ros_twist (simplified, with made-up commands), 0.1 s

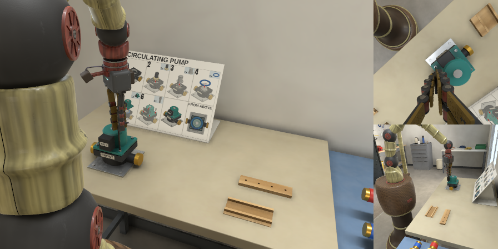R 457 340 168, 1 1 -100, 38 93 1, 4. Base. Camera -78 -266 618, 72 49 -49, 58 -81 4

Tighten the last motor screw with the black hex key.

twist: {linear: {x: 0.009, y: 0.002, z: -0.001}, angular: {x: 0.00, y: -0.01, z: -0.44}}
gripper: {position: 0.000}
cmd_vel: {linear: {x: 0.000, y: 0.000}, angular: {z: 0.00}}
